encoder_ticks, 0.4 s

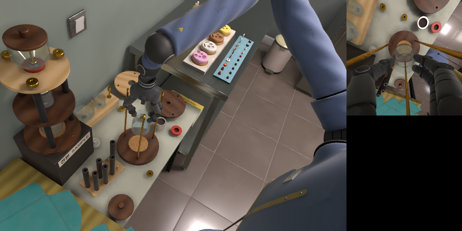R joints 119 17 -118 109 -64 20 -36, 702 1 986, 0 -2 -100, -82 -57 1, 42, tips 0 -33 176, 15 31 178, -15 32 178. Torso joints 649. Camera 298 517 1816, 29 -56 -77, -75 -64 18
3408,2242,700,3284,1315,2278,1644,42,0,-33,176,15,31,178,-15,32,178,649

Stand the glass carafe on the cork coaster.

3346,2232,673,3280,1345,2211,1647,27,0,-18,172,15,20,175,-15,20,175,649
